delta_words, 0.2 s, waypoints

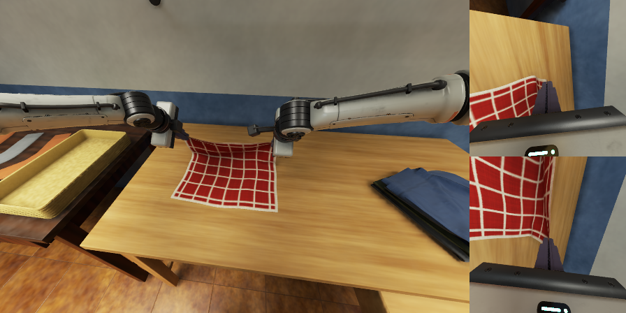R 147 349 458, 9 75 66, 10 -67 74, 2. L -194 349 501, 9 74 66, 10 -67 74, 2. Base. Head 0 42. Camera 1287, 0 67 74, 100 0 0

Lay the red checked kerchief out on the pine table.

R left 1 down 7 near 20 tipaway 0 close 2 L left 1 down 7 near 20 tipaway 0 close 2 B500500500
